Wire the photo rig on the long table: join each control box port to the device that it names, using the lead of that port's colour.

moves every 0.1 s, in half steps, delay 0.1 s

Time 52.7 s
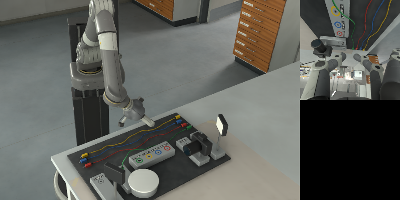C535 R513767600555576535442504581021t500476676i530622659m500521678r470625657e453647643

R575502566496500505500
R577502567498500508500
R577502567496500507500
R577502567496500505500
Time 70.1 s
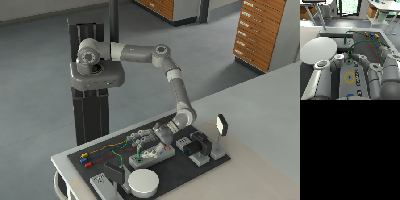C535 R505796573424549457450498586008t500483675i530594677m500514677r470593676e526726689

R503510497
R500508500
R497506501
R499506502
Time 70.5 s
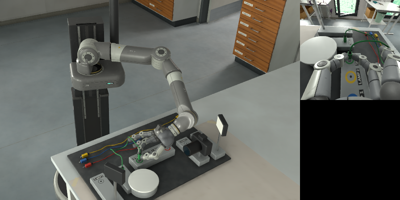C535 R505798573422549460452496588008t500483675i530594676m500514677r470593676e525728686

R500506500
R500506500
R498506499t500518492m500471485r500501500
R498506499t500522490m500466481
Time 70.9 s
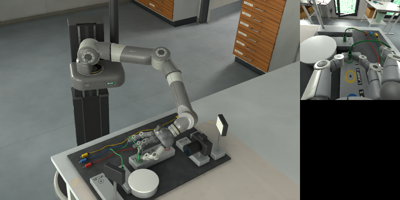C535 R505799573423549460452496588008t500483675i530594676m500514677r470593676e525728686

R498506499t500525487i500501500m500461477
Rt500529485m500456472
Rt500532482m500452467
Rt500535479m500448462
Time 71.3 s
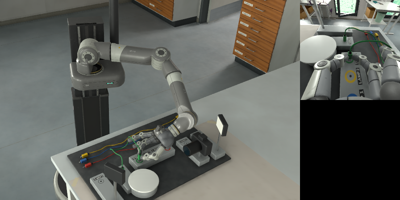C535 R505800573423549460452496588007t500484675i530595676m500514677r470594676e525729686

hold
R498508499t500534480
R498510499
R498512499
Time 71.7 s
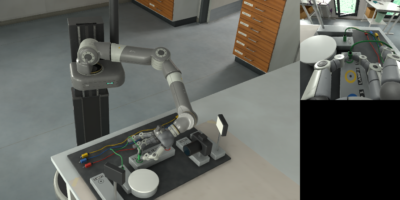C535 R505800573423549460452496588006t500485674i530595676m500514677r470594676e525729686

R496516499502500501500
R496516499
R496518499
R495520496
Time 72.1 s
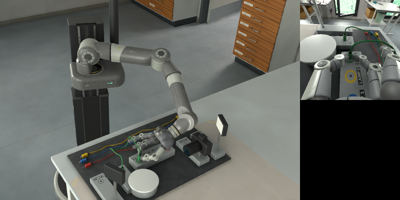C535 R505801573422548460452496588006t500485674i530595676m500514677r470594676e525730685

R494522498
R494524498
hold
hold
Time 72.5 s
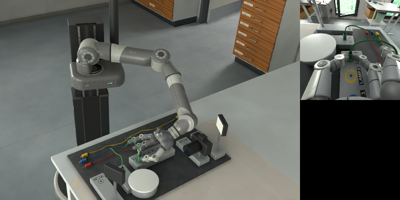C535 R505802573422548460452496588006t500485674i530595676m500515677r470594676e525731685

hold
R496510499
R498504499
R498502499
